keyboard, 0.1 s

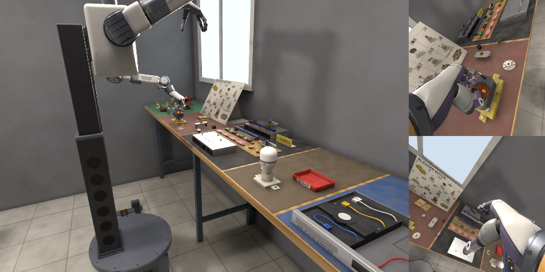R -55 -136 1350, 0 100 0, 91 0 40, 96, tips 15 -12 123, 21 106 124, 4 106 125, -13 107 122, -28 104 102. L -185 350 1610, 1 100 -8, -94 4 35, 6, tips 17 -32 106, 18 -60 108, 7 -45 64, -10 -42 57, -22 -41 52. Camera 1237, -1 31 95, 100 3 0

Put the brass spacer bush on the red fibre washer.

L> x1 thumb 0 1 1 index -1 -1 1
